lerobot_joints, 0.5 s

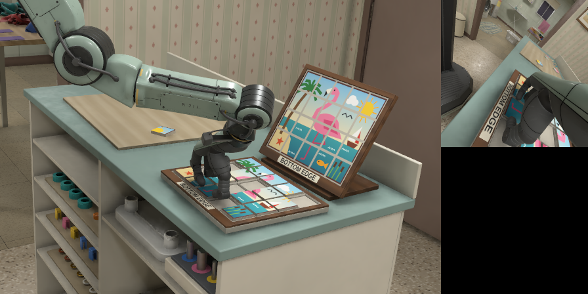R joints 11 26 58 31 -104 -121, 552 1 21, 0 0 -100, -38 93 0, 29, tips 21 23 130, 23 87 130, 8 54 76, -14 52 67. Torso joints 818. Base. Camera 376 -1286 611, 14 93 -35, 99 -12 7
{"j1.pos": 11.1, "j2.pos": 25.9, "j3.pos": 57.9, "j4.pos": 31.2, "j5.pos": -104.1, "j6.pos": -121.2, "grip.pos": 25, "thumb_x.pos": 21.4, "thumb_y.pos": 22.7, "thumb_z.pos": 129.9, "index_x.pos": 22.5, "index_y.pos": 87.1, "index_z.pos": 129.9, "middle_x.pos": 8.3, "middle_y.pos": 54.2, "middle_z.pos": 75.7, "ring_x.pos": -13.9, "ring_y.pos": 52.1, "ring_z.pos": 67.0, "t1.pos": 818.4, "forward.pos": 0.0, "left.pos": 0.0, "turn_left.pos": 0.0}

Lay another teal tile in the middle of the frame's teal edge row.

{"j1.pos": 11.1, "j2.pos": 25.4, "j3.pos": 60.2, "j4.pos": 31.3, "j5.pos": -105.3, "j6.pos": -120.1, "grip.pos": 28, "thumb_x.pos": 21.5, "thumb_y.pos": 21.5, "thumb_z.pos": 129.9, "index_x.pos": 21.3, "index_y.pos": 91.4, "index_z.pos": 130.8, "middle_x.pos": 8.3, "middle_y.pos": 54.2, "middle_z.pos": 75.6, "ring_x.pos": -13.8, "ring_y.pos": 52.1, "ring_z.pos": 67.0, "t1.pos": 818.3, "forward.pos": 0.1, "left.pos": 0.0, "turn_left.pos": 0.0}
